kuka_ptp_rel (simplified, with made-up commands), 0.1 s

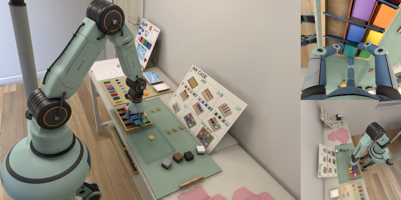R joints -14 29 127 2 13 28, 371 107 48, 6 5 -100, 96 -27 4, 42, tips 0 -28 146, 25 14 146, -26 15 147. Torso joints 290. Base. Camera 12 -705 836, 38 71 -59, 90 -44 4

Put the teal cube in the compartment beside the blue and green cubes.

GRIP(46.4)
SET_thumb({thumb_x 0.0, thumb_y -1.2, thumb_z 0.0})
